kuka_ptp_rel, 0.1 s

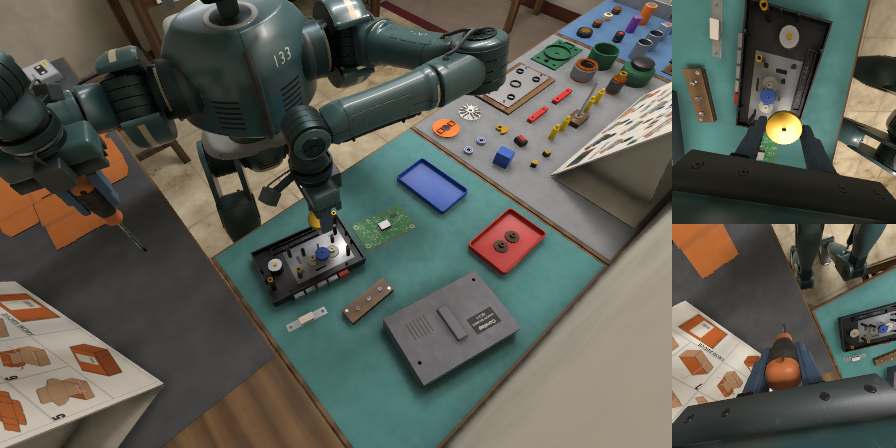R joints 133 70 -91 121 -54 116 -123, 291 -295 250, -3 0 -100, -3 100 0, 32. L joints 106 22 -94 113 -75 87 4, 352 27 98, 0 1 -100, -100 -7 0, 47. Torso joints 264. Base. Camera 756 -77 676, -53 18 -83, 39 92 -5

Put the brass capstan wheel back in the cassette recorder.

R: PTP_REL {A1 -0.02, A2 0.04, A3 -0.01, A4 -0.01, A5 -0.03, A6 0.00, A7 -0.06}
R: GRIP(0.5)
L: PTP_REL {A1 -0.17, A2 -0.82, A3 -0.06, A4 -1.28, A5 -0.11, A6 0.06, A7 -0.46}
L: GRIP(37.3)
